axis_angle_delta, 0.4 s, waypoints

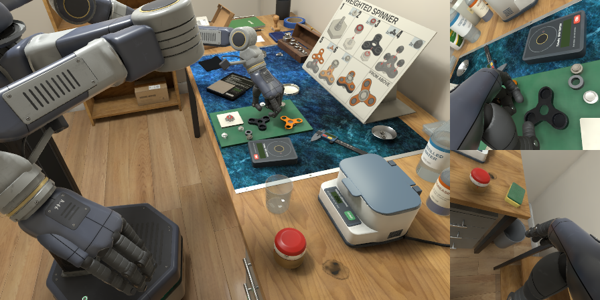R 266 -471 187, 0 0 -100, 94 -34 0, 96, tips 15 -12 123, 21 106 124, 4 106 125, -13 107 122, -28 104 102. L 599 81 34, 0 0 -100, -59 81 0, 18, tips 17 -24 106, 17 -70 107, 6 -43 74, -10 -40 66, -21 -40 59. Base. Camera 429 -732 594, 3 76 -65, 100 -9 -5

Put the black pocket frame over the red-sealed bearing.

right position: 0.0 0.0 0.0
left position: -0.1 0.1 -3.1; gripper: 1.8; index: 0.0 0.0 0.0; middle: 0.0 0.0 -0.1; ring: 0.0 0.0 -0.1; little: 0.0 0.0 -0.1
base: 0.0 0.0 0.0
